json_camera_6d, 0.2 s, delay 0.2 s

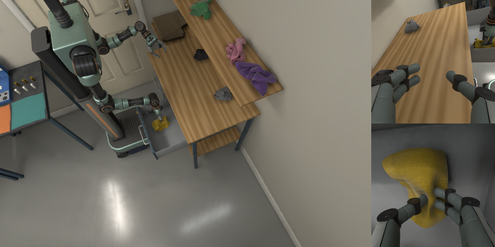R -199 -40 1679, 11 55 83, -38 -74 55, 8, tips 0 -17 144, 12 9 146, -12 8 146. L -180 -527 1596, 63 74 23, -78 61 14, 44, tips 0 31 145, 12 -30 147, -12 -30 146. Base. Camera 2148, -6 -44 -90
{"right": {"position": [-0.199, -0.040, 1.679], "rotation": [-0.917, 0.377, -0.129, -0.383, -0.744, 0.547], "gripper": 0.008, "thumb": [0.000, -0.017, 0.144], "index": [0.012, 0.009, 0.146], "middle": [-0.012, 0.008, 0.146]}, "left": {"position": [-0.180, -0.527, 1.596], "rotation": [0.042, 0.266, -0.963, -0.778, 0.614, 0.136], "gripper": 0.044, "thumb": [0.000, 0.031, 0.145], "index": [0.012, -0.030, 0.147], "middle": [-0.012, -0.030, 0.146]}, "base": [0.000, 0.000, 0.000]}

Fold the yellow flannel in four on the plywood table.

{"right": {"position": [-0.211, -0.068, 1.696], "rotation": [-0.916, 0.380, -0.127, -0.395, -0.803, 0.446], "gripper": 0.000, "thumb": [0.000, 0.001, 0.135], "index": [0.012, -0.008, 0.138], "middle": [-0.012, -0.007, 0.139]}, "left": {"position": [-0.180, -0.527, 1.596], "rotation": [0.042, 0.266, -0.963, -0.778, 0.613, 0.135], "gripper": 0.044, "thumb": [0.000, 0.031, 0.145], "index": [0.012, -0.030, 0.147], "middle": [-0.012, -0.031, 0.146]}, "base": [0.000, 0.000, 0.000]}
